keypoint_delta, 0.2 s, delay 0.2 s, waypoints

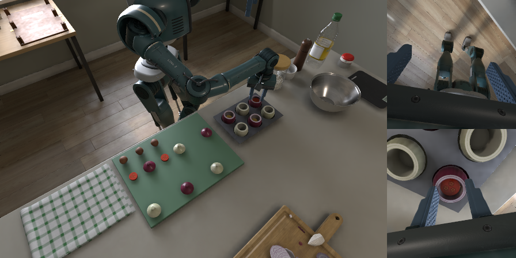R 279 771 744, 0 100 0, -98 0 18, 39. L 251 518 1042, 0 100 0, -39 0 -92, 110. Base. Camera 1748, 0 81 59, 100 0 0

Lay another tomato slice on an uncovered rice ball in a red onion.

R432479451500500501500500500 L500500500 B500500500
